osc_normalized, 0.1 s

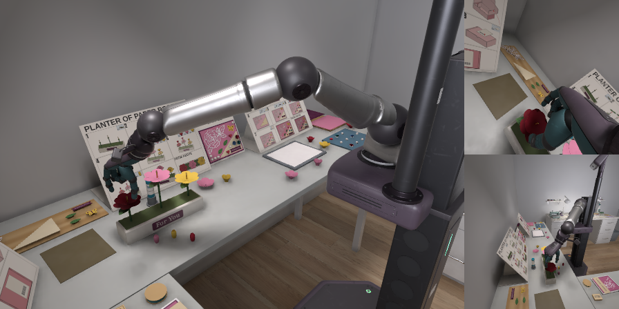R 495 612 161, 3 2 -100, 92 40 4, 41, tips 14 8 124, 14 86 126, 7 43 74, -10 40 66, -21 39 60. Base. Camera -281 906 645, 67 -60 -44, -68 -74 -2

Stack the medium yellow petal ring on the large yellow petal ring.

[-0.008, -0.088, 0.083, -0.001, 0.001, -0.028, 0.13, 0.000, 0.000, 0.000, 0.000, 0.000, 0.000, 0.000, 0.000, 0.000, 0.000, 0.000, 0.000, 0.000, 0.000, 0.000, 0.000, 0.000, 0.000]
